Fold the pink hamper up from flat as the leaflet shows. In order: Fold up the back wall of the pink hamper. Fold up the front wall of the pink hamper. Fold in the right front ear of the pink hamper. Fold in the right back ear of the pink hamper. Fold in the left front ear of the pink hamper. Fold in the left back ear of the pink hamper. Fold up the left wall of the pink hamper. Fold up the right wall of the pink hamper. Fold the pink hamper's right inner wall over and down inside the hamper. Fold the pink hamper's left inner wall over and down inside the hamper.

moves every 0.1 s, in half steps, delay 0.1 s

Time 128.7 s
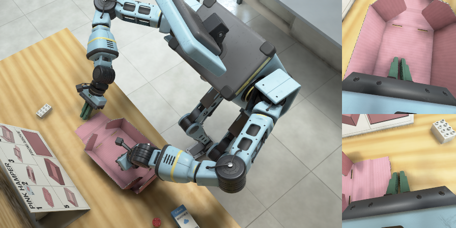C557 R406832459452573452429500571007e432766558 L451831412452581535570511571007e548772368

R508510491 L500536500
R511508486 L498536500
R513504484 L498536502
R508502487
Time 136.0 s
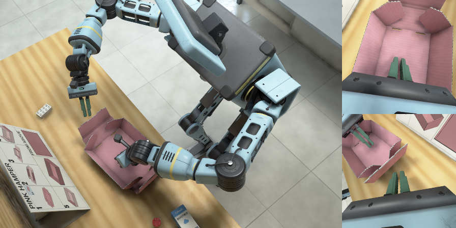C557 R416817451514571431402500480007e433768563 L450827413453581534570510571007e547769368

R478500523500502500540 L522464492484498477540
R481500517500516500540 L533452487480498472540
R493502505502530498531 L540452478479498470540
R501502496502536498500 L548456470479498470540
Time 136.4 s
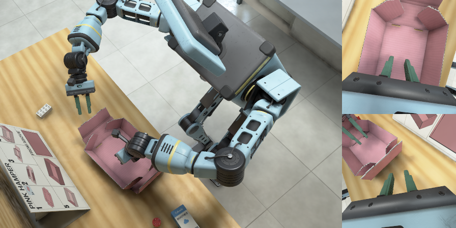C557 R413817455511571430401500485035e434768565 L455821411465590526571508571037e546760371

R499502496502538498500 L551464464480498472540
R498502498502538498500e504466499 L552472458480498472540
R501502496502536498500 L553480452481498470500
R501502496502536498500 L553492452482498473500e503472509
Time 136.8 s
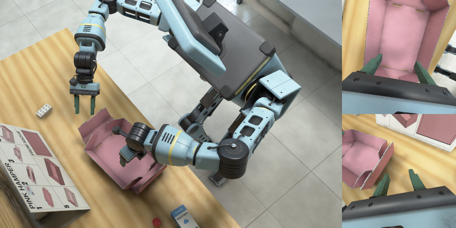C557 R412818454492572431401501513052e435762566 L465813403484598511571504571095e547751373

R499504496502538498500 L546504455484500477500
R496504497502538498500 L534518465490500486500
R497502495502538498500 L520526479
R499502496502538498500 L510524490
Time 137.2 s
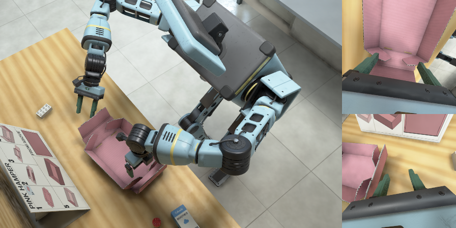C557 R412818453473573437408501539052e434759563 L475813394500600500570500571106e548747373

R499502496502538498500 L503518496
R498502498502538498500 L500514500
R496502497502534498500 L500518502
R498502498502522500500
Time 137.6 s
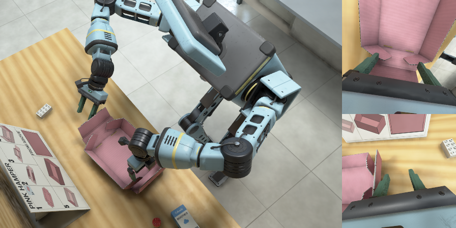C557 R412818452457573447423501564052e433759557 L476816393500600500570500571105e549749372

hold
R498502500
hold
hold
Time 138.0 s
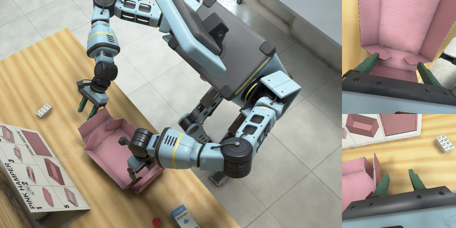C557 R411818452452574452429500571052e432759554 L476816393500600500570500571105e549749372

hold
hold
R498502498
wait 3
L495526505500500500460
L489534506500500500460
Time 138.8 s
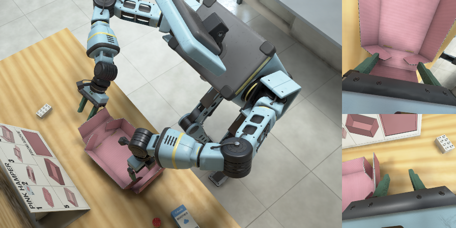C557 R411818452452574452429500571052e432759554 L476816393500600500570500571104e549749372

L488538508500500500460
L489538506500500500462
hold
L496516499
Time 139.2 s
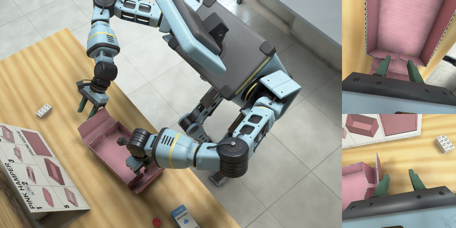C557 R411818452452574452429500571052e432759554 L474820394500600499570500571040e547750373

hold
hold
R502492464e498482463
R508482430
R515476423
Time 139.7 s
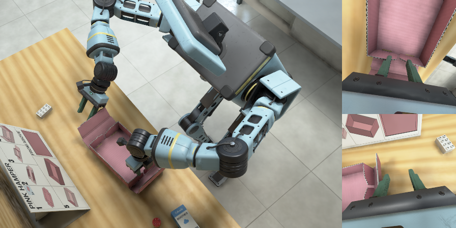C557 R411817450452574452429500571052e432757551 L474820395500600499570501571040e546751373

R520478441
R525482451
R528488456e506482454
R531498461e506488454 L498510498
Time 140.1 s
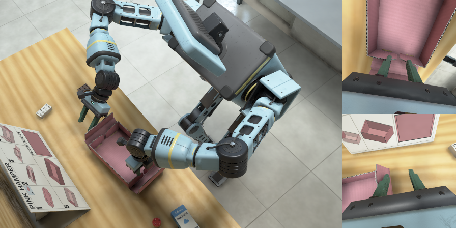C557 R416812436452574452429500571052e432754537 L474820394500600499570501571040e546751373

R533504461e506494454
R532512465500500498500e505500458
R529516471e504504462
R525520474e501512470
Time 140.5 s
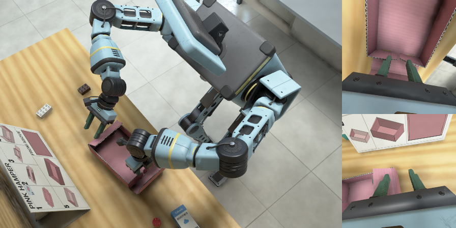C557 R423813428452574453430500571051e433752528 L474820394500600500570500571040e546751373

R520524479e500516476
R513532486e499518482
R505536493e498518487
R498542500507500495500e500512488
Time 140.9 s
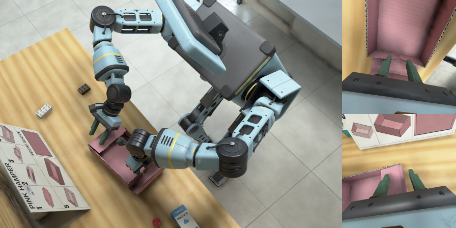C557 R427817424452574452430500571052e433755522 L474820394500600500570500571040e546751373

R493548505512500490500
R488548508512500488500
R486542508510500490500
R491528507
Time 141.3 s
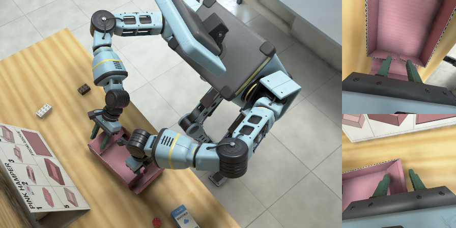C557 R427826424457579457429500571052e433758520 L474820394500600500570500571040e546751373

R495514503
R496506501502500500500
hold
hold
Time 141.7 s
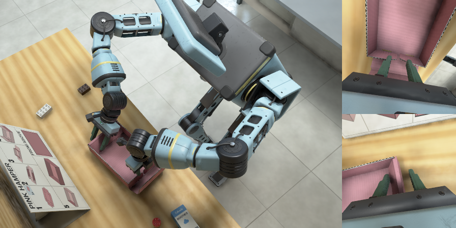C557 R426829425459581458429501571052e433760520 L474820394500600500570500571040e546751373

R495502503502500500460
R493502505502500500460
R493500505500500500462
R493500503
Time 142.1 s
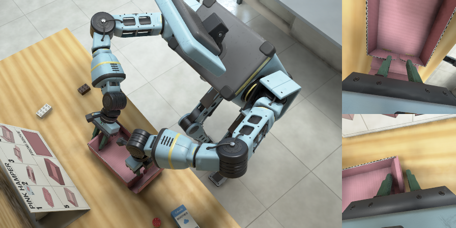C557 R426830425460582459429500570032e433760520 L474820394500600500570500571041e546751373

R491502503502502502500
hold
R496510499501500504500
R498516500499500504500
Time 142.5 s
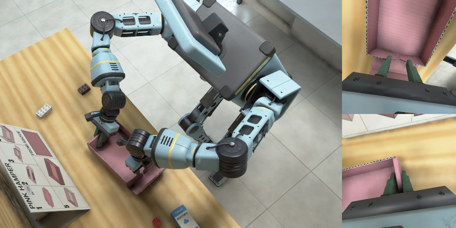C557 R425829426460582458429501571013e432760521 L473820394500600500570501571040e546751373

R500524500499500504500
R500530500499500504500
R500538500500502502500
R500542500498502502500
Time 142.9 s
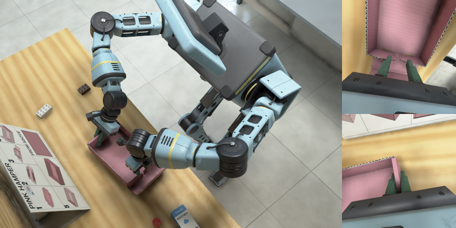C557 R425830426457579457429500570011e432761521 L474820394499600500570501571041e546751373

R502544500
hold
hold
hold
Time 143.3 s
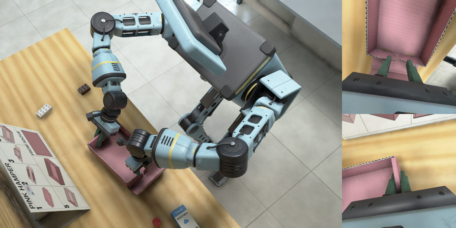C557 R425830426457579456429501571010e432761521 L474820394499600500570501572041e546751373

R500542500
R500544500
R500546500
R500548500e500518488
Re500516490
hold
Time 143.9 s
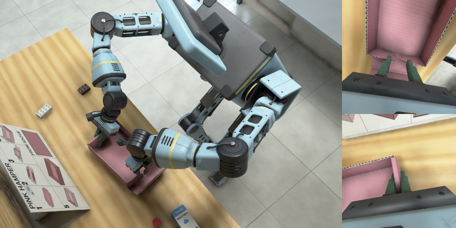C557 R425830426458580457429501571010e432761521 L474820394499600500570501572041e546751373

hold
R500546500499500504506
R500544500
R498540500497502508496
